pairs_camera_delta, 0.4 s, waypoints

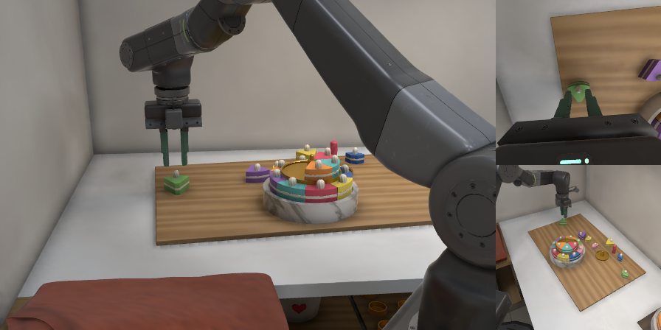R -150 -12 1169, 0 94 34, 99 -5 15, 26. Base. Camera 462, 0 -94 -34

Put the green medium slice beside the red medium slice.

position x=+1 y=+23 z=+9 rotation rx=+0.4 ry=+0.6 rz=+0.0 grip=-26 | base forward=+0 left=+0 turn_left=+0.0
